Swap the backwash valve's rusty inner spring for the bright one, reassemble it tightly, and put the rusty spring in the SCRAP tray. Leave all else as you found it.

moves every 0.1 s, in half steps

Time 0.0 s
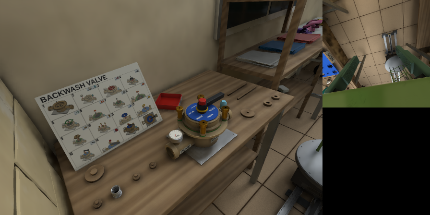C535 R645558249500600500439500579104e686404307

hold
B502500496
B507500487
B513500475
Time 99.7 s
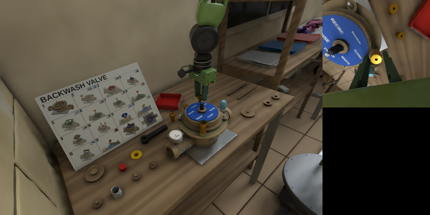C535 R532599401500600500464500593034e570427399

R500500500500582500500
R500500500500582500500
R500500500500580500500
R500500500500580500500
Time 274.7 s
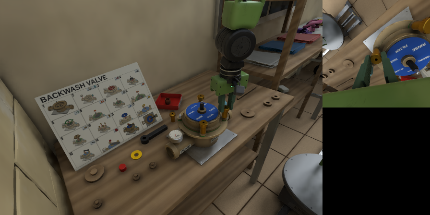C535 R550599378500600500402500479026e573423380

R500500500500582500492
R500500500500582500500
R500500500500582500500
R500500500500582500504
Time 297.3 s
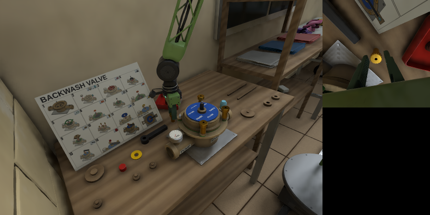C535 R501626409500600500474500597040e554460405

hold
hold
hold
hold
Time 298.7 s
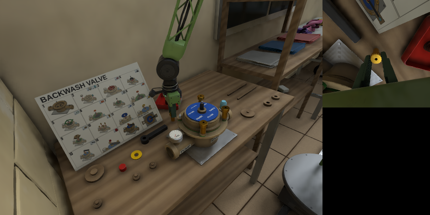C535 R501624409500600500471500596026e554459405

R499470498500456500500
R501462493500438500500
R504456489500428500500
R506452484500426500500
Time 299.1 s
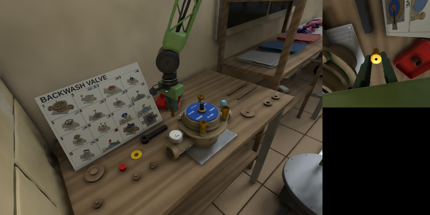C535 R502615408500600500430500572026e557452404

R504452480500424500500
R506454475500424500500
R507454473500424500500
R508456470499424498500
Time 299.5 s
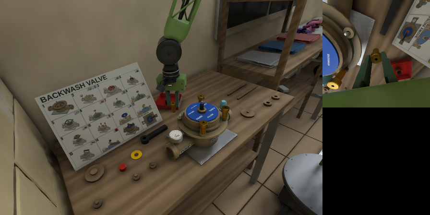C535 R503605402500600500402500522026e561443400

R509458467499424498500
R508462465500424500500
R510462465500424500500
R511466462500424500500
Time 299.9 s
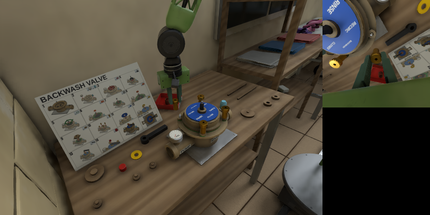C535 R505597394500600500406500465026e565436394

R511470462500424500500
R509476463500424500500
R509480467500424500500
R507490473499424498500
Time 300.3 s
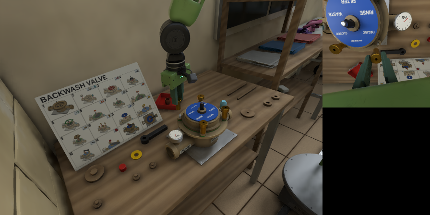C535 R507592387500600500441500419026e568430388

R507498477499426498500
R504506485500434500500
R503510492498446501500
R500512496498470501500
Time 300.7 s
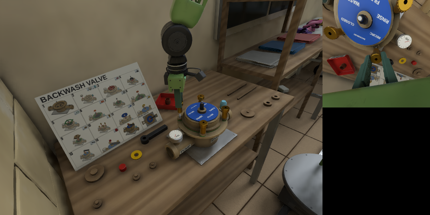C535 R508594384500600500482500402026e568431386

R500510500500490500500
R500504500
hold
R500500500
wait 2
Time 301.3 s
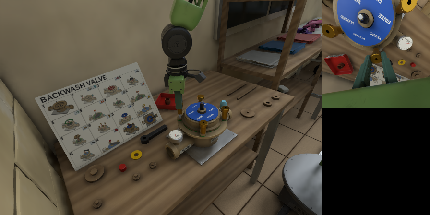C535 R508595384500600500484500401026e567432386

R500504500
R500508500
R500510500
R500510500
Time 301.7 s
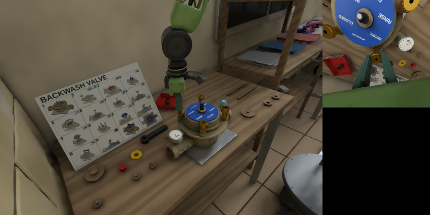C535 R508597384500600500484500401026e566433386

R500514500
R500518500
R500512500
hold
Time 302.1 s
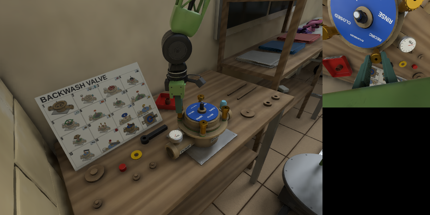C535 R508599383500600500484500401026e565435386

hold
R501502502500534500500
R501502502500568500500
R501502502500582500500
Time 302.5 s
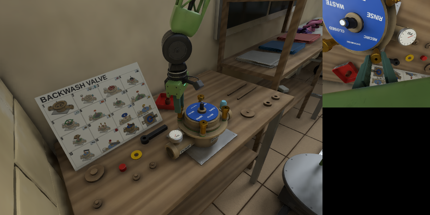C535 R508599384500600500453500412026e565435386

R500502500500582500500
R500502500500582500500
R500502500500582500500
R500502500500582500500
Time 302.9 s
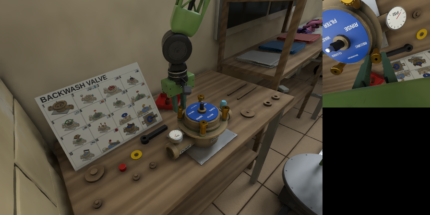C535 R508599384500600500410500455026e565435386

R500502500500582500500
R500502500500582500500
R500502500500582500500
R500502500500582500500
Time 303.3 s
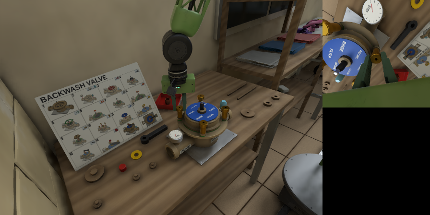C535 R508599384500600500401500516026e565435386

R500502500500582500500
R498502501500582500500
R498502501500582500500
R498502501500582500500
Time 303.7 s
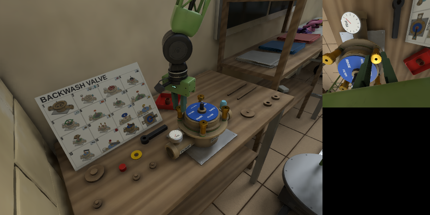C535 R508599384500600500429500571026e565435386

R498502501500582500500
R498502501500582500500
R498502501500580500500
R498502501500580500500
